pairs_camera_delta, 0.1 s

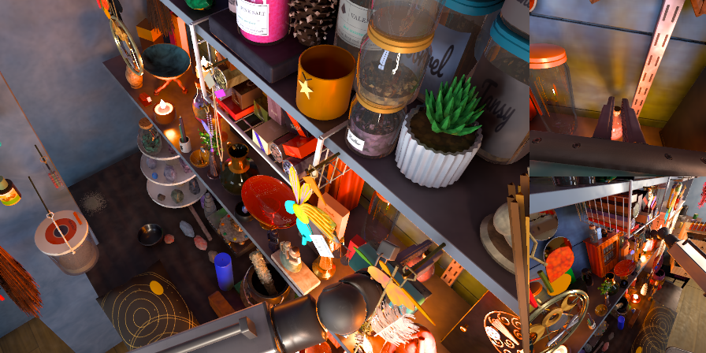R 309 140 846, 73 -21 65, 61 62 -49, 14. Camera 1274, 0 -62 -79

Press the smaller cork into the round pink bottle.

position x=+0 y=+2 z=+3 grip=-14
